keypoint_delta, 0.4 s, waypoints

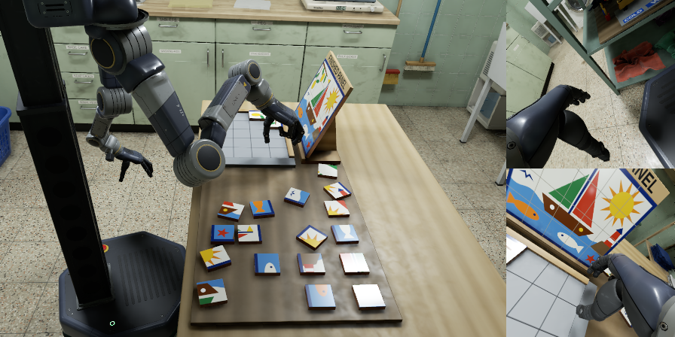R 113 640 1033, 0 100 1, 100 0 4, 64, tips 15 8 124, 24 86 125, 6 86 126, -10 40 66, -21 39 60. L -427 1035 1337, 0 100 0, -93 0 -37, 96, tips 15 12 123, 21 -106 124, 4 -106 125, -13 -107 122, -28 -104 102. Base. Camera 1541, 3 59 81, 100 -5 0

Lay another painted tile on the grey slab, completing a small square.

R585501433495500508504501489t500501500i500501500m500500500r500500500l500500500 L500500500 B500500500
